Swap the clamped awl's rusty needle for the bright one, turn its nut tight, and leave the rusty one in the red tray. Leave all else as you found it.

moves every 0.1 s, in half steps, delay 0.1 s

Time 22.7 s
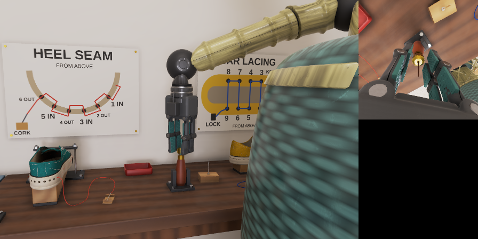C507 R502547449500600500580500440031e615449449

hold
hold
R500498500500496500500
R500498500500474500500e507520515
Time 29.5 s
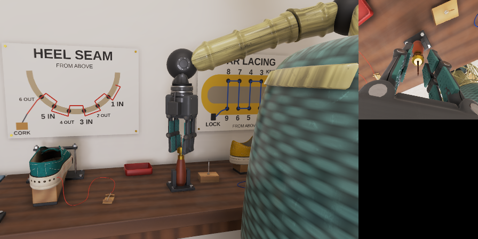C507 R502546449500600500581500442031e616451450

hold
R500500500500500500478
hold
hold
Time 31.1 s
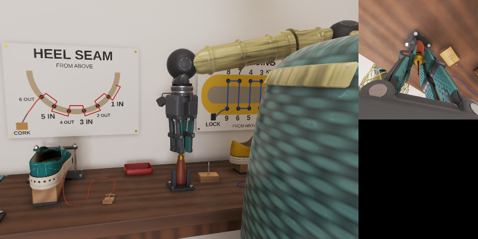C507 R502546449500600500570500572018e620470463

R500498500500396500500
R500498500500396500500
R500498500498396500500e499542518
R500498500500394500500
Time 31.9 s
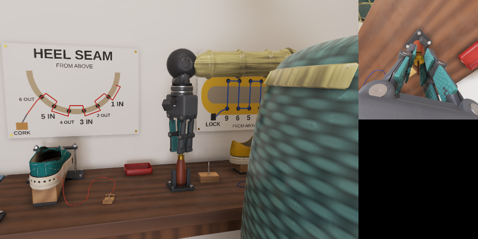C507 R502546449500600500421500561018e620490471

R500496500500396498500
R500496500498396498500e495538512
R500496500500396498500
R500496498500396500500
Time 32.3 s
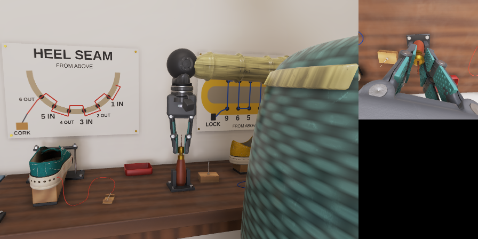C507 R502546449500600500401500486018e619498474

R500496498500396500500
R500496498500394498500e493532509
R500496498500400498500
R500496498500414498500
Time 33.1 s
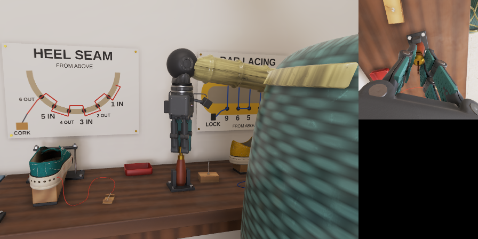C507 R502546449500600500476500403018e617507476

hold
R500496498500500500513
hold
hold
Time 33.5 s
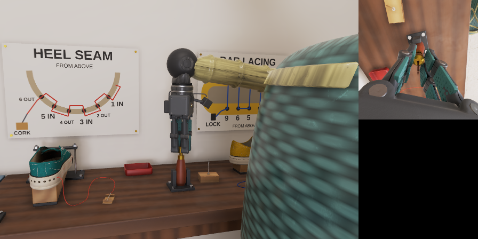C507 R502546449500600500476500403032e617506476

R500500500
R500500500500510500500
R500500500500536500500
R500500500500562500500e500486496
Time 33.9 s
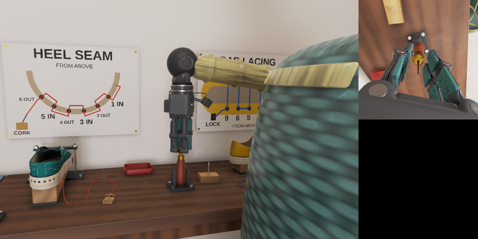C507 R502546449500600500465500406031e618505476

R498500500500584500500
R500500500500598500500e504474494
R500500498500604500500
R500500498500606500500e506474494
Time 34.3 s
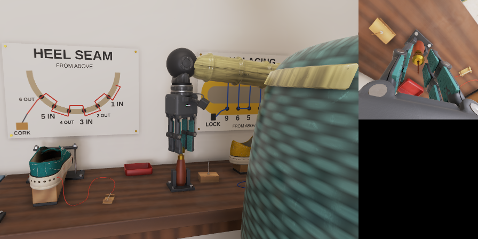C507 R502546449500600500412500452031e618500474

R500500500502604500500
R500498502502604502500
R500498500500604502500e505468490
R500500498500604500500
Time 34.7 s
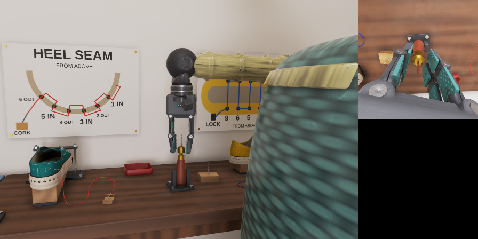C507 R502546449500600500404500529031e619493472

R500502500500604500500e501470490
R500498500500604502500
R500498500500604500500
R500500500502606500500e501462486
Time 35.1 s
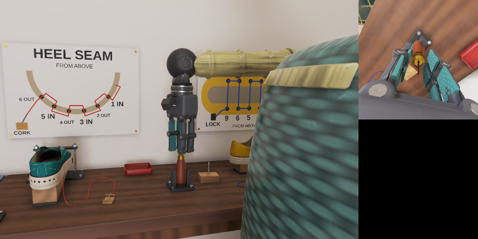C507 R502546449500600500453500589031e620485469

R498500498502604500500
R500500500500604502500
R500500500500604502500
R500500500500604500500e499462482
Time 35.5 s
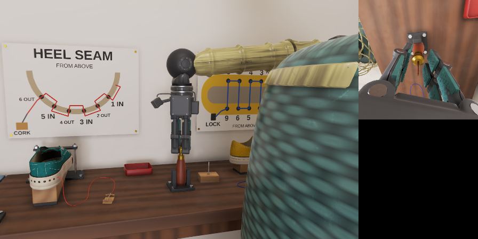C507 R502546449500600500531500595031e620476466

R500498498500604500500
R500500500502604500500
R500500500502604500500
R500498500500606500500e496458474
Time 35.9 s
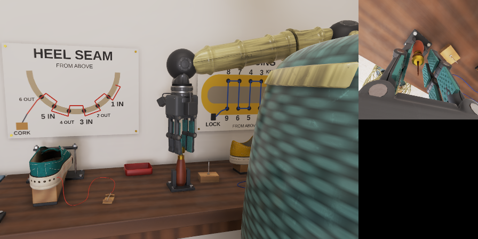C507 R502547449500600500585500553031e619469462

R500498500500610502500
R500500500502610500500
R500500498502602500500e488452469
R498500498500586500500
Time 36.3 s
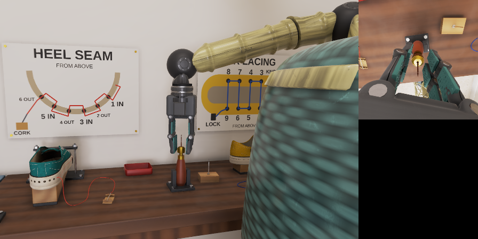C507 R502546449500600500597500475031e618458455

R500500502500564502500
R500498500500532500500
R500498498
hold
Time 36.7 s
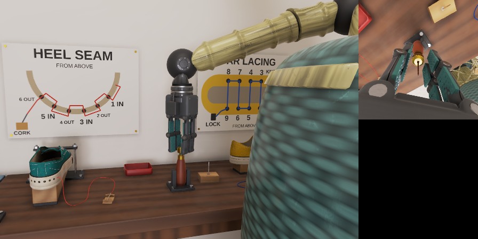C507 R501546448500600500580500440031e616452451

R500500500500500500477
hold
R500500500
hold
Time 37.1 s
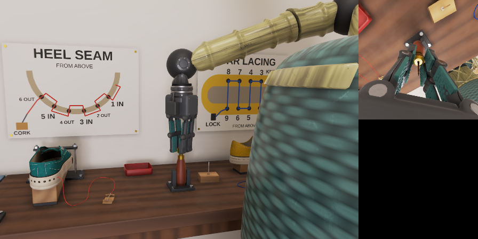C507 R501546449500600500580500440018e616452451

hold
hold
R500500500500488500500
R500500500500462500500
R500500500500434500500
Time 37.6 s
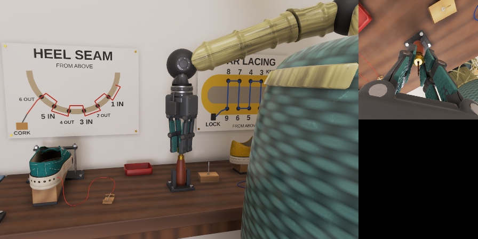C507 R501546449500600500584500446018e617453452

R500500500500410500500
R500500500500396500500
R500500500500392500500e511556535
R500498500500392500500
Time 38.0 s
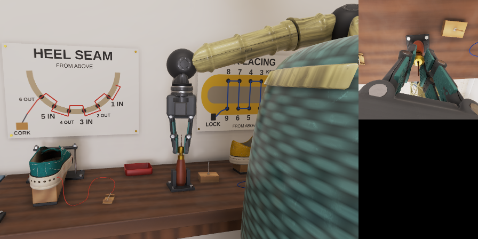C507 R502546449500600500599500513018e619464459

R500498500498394500500
R500498500498394498500
R500498500500396498500e502546524
R500498500500396500500
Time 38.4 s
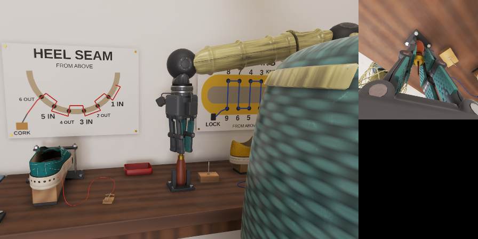C507 R502546449500600500567500575018e620471463

R500498500500396500500
R500498500500396498500
R500498500500396498500e497542518
R500498500498396498500
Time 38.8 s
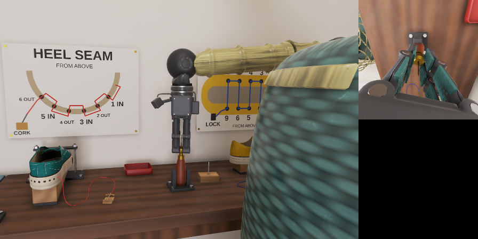C507 R502546449500600500494500600018e620481468

R500498500498396498500
R500498500500396500500
R500496500500394500500e497538512
R500496500500394498500
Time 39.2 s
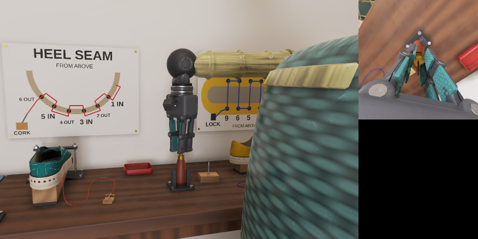C507 R502546449500600500425499566018e620489471

R500496500500396498500
R500496500500396498500
R500496500500396498500e495534510
R500496500500396498500
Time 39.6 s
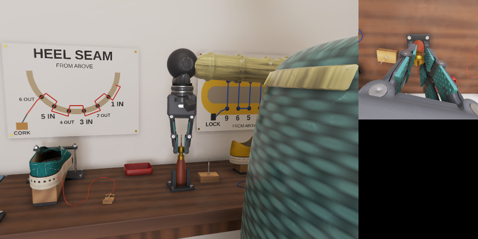C507 R502546449499600500402499482018e619499474

R500496500500396498500
R500496498500396498500
R500496498500402498500e490528507
R500496498500416498500
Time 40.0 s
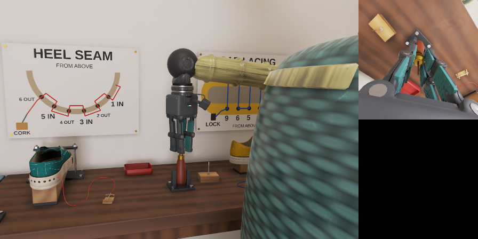C507 R502546449499600500443500418018e618505476

R500496498500440498500
R500496498500472498500
hold
hold
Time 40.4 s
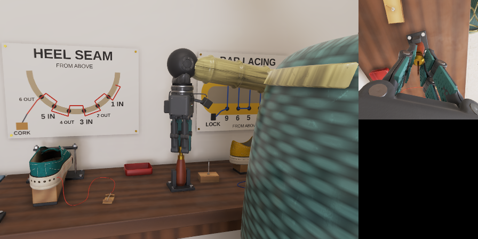C507 R502546449500600500476500403018e617507476

R500496498500500498513
hold
hold
hold
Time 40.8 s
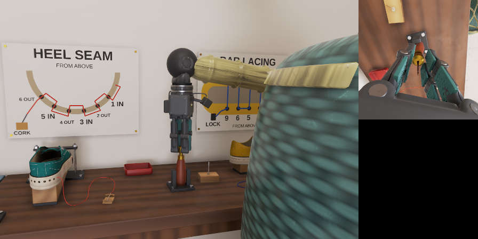C507 R502546449500600500476500403031e617507476

R500500502500504500500
R500500500500526500500
R500500500500554500500
R500500500502580500500e504482496
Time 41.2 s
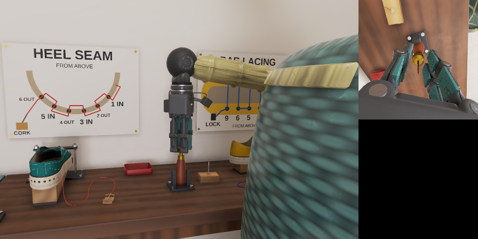C507 R502546449500600500463500407031e617505476

R500500500502596500500
R500500498500602502500
R500498500500604502500e506474494
R500498500500606500500
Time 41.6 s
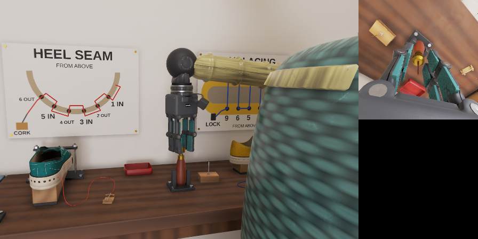C507 R502546449500600500411500455031e619499474

R498502500500604500500
R498500500502604500500
R500498500502604500500e505472492
R500498500500604502500
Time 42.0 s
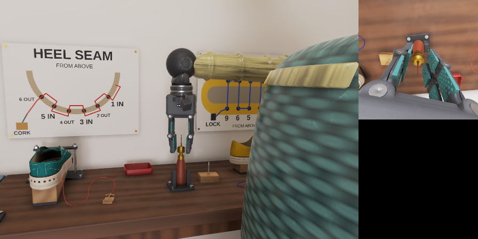C507 R501546449501600500405500533031e619492472

R500500500500604502500
R500498498500606500500
R500500498500604500500e503464486
R500500500502604500500
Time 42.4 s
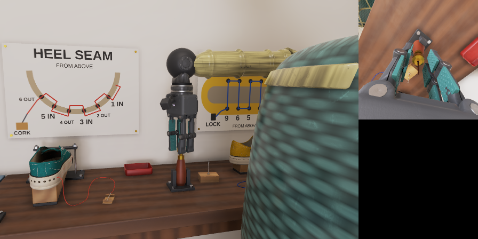C507 R502546449500600500448500586031e620486470

R500500500502604500500
R500498498500604502500e503464484
R500498500500604502500
R500500502500604500500
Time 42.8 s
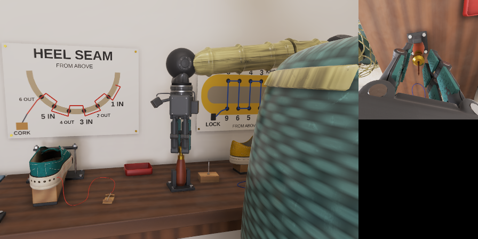C507 R501546448500600500525500597031e620477466

R500500500502604500500e496458480
R500500498502606500500
R500500500500606502500
R500498500500608502500
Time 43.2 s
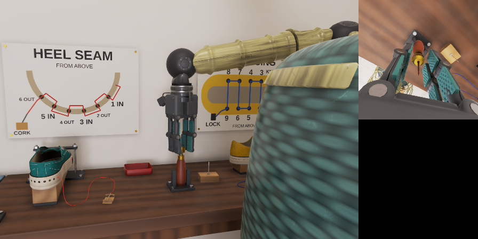C507 R502546449500600500587500550031e619468462

R500498500500610500500e492452469
R500500498500606500500
R500500500500592500500
R500498500502572500500e490466477
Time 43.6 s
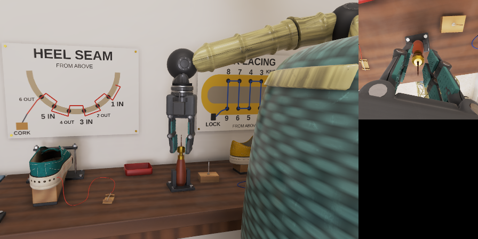C507 R502546449500600500593500463031e617455453

R500498500502540500500
R500500500500514500500
hold
R498500498500498500478
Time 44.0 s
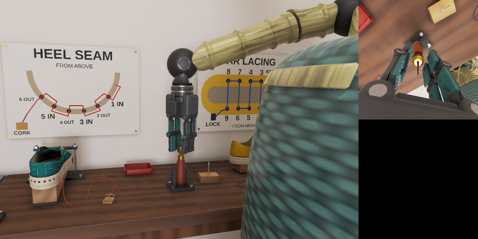C507 R502546449500600500580500440031e617452451

hold
R500500500500500500500
hold
R500500500500496500500
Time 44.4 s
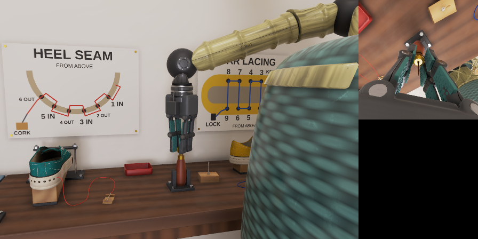C507 R501546449500600500580500440019e617452452

R500500500500470500500
R500498500500442500500
R500498500500416500500
R500498500500400500500
